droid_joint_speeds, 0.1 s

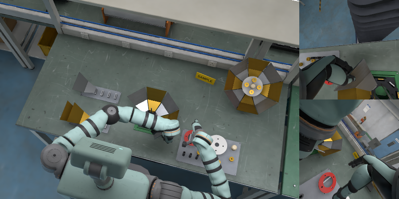R joints 7 54 -5 130 75 -94 52, 393 -295 202, 0 0 -100, 97 25 0, 81, tips 13 -10 103, 17 85 106, 3 88 105. L joints 88 -7 -88 63 -128 93 106, 371 -143 137, 49 47 -73, 51 52 68, 0, tips 12 -34 104, 20 -45 105, 5 -45 105. Torso joints 337. Base. Camera -142 -235 1718, 39 12 -91, 27 -96 -1

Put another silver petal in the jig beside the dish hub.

[0.00, 0.00, 0.00, 0.00, 0.00, 0.00, 0.00, 0.00, 0.000, 0.000, 0.000, 0.000, 0.000, 0.000, 0.000, 0.000, 0.000, -0.03, -0.01, -0.03, -0.02, -0.03, -0.03, 0.01, 1.00, 0.000, 0.000, 0.000, 0.000, 0.000, 0.000, 0.000, 0.000, 0.000, 0.000, 0.000, 0.000, 0.00]
